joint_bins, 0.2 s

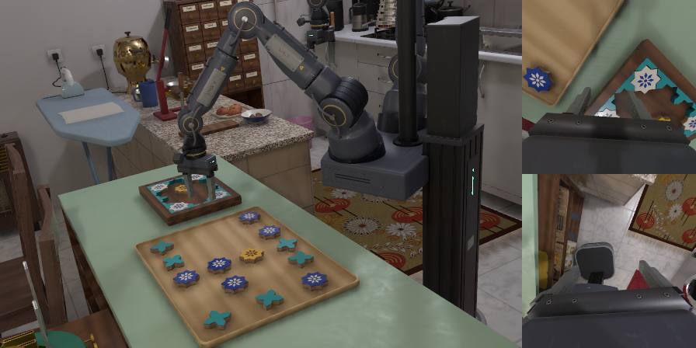R joints -4 9 11 102 -22 76 21, 396 -203 317, 0 0 -100, 0 -100 0, 110. L joints 5 40 -44 99 18 38 50, 401 457 68, 0 0 -100, 98 18 0, 67. Torso joints 532. Base. Camera -732 1443 694, 62 -69 -36, -77 -63 -11

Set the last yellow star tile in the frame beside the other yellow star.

128 128 128 128 128 128 128 255 144 114 127 145 129 117 114 154 128 128 128 128
